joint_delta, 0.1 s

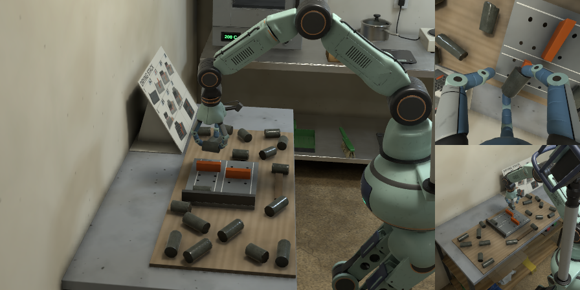R joints 2 39 82 -13 54 -73, 559 -65 122, -3 -18 -98, 20 96 -18, 56, tips 0 -34 145, 33 17 146, -34 17 146. Torso joints 279. Base. Camera 374 1714 993, 9 -89 -44, -99 -10 2

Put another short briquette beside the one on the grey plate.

R439500497500505510485t500500499i494499499m506499499
